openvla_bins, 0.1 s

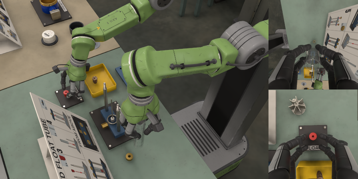R -255 4 1158, -32 70 64, -48 -70 53, 31, tips 18 -23 146, 18 23 146, -18 23 146, -18 -23 146. L 14 108 802, -1 61 79, -88 37 -30, 10, tips 18 13 146, 18 -13 146, -18 -12 147, -18 11 146. Base. Camera 962, 2 -61 -79

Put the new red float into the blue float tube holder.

128 128 128 128 128 128 63 128 128 128 128 128 128 128 128 128 128 128 128 128 128 128 128 128 128 0 128 128 128 128 128 128 128 128 128 128 128 128 128 128 128
